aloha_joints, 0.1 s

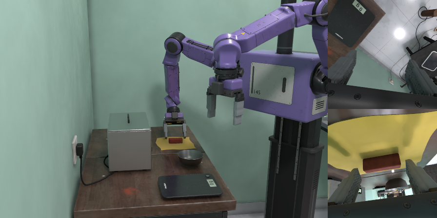R joints 131 49 -54 110 -138 74 -26, 219 -470 36, 38 56 -73, -83 56 0, 85. L joints 152 -4 19 87 16 -77 43, 525 100 321, 0 0 -100, 0 100 0, 94. Torso joints 757. Base. Camera 1327 778 622, -62 -74 -26, -77 64 0
[2.654, -0.077, 0.338, 1.520, 0.278, -1.345, 0.756, 1.00, 2.279, 0.856, -0.948, 1.926, -2.412, 1.287, -0.453, 0.91, 0.757, 0.000, 0.000, 0.000]

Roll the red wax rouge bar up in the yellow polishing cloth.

[2.655, -0.076, 0.338, 1.519, 0.280, -1.348, 0.757, 1.00, 2.324, 0.731, -1.018, 2.055, -2.293, 1.271, -0.355, 0.91, 0.755, 0.000, 0.000, 0.000]
